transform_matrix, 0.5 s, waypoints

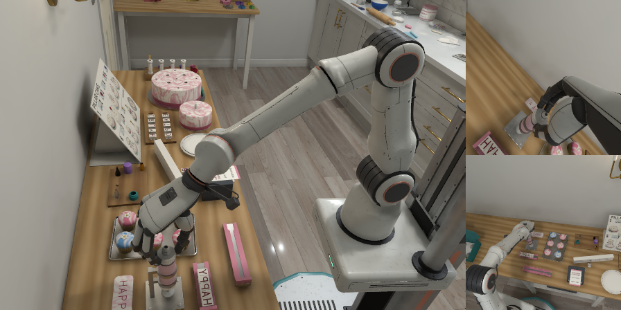R 635 130 991, 0 1 -100, 93 38 0, 38, tips 20 36 176, 34 94 178, 9 96 178, -14 61 80, -31 59 72. Base. Camera 579 708 1734, -11 -79 -60, -99 8 8
matrix: -0.380 0.925 0.000 0.635 0.925 0.380 0.008 0.130 0.008 0.004 -1.000 0.991; gripper: 0.038; thumb: 0.020 0.036 0.176; index: 0.034 0.094 0.178; middle: 0.009 0.096 0.178; ring: -0.014 0.061 0.080; little: -0.031 0.059 0.072
base: 0.000 0.000 0.000

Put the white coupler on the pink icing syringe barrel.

matrix: -0.163 0.987 0.007 0.636 0.987 0.163 0.012 0.132 0.011 0.009 -1.000 0.990; gripper: 0.023; thumb: 0.022 0.054 0.173; index: 0.033 0.086 0.176; middle: 0.008 0.087 0.175; ring: -0.014 0.061 0.079; little: -0.030 0.059 0.073
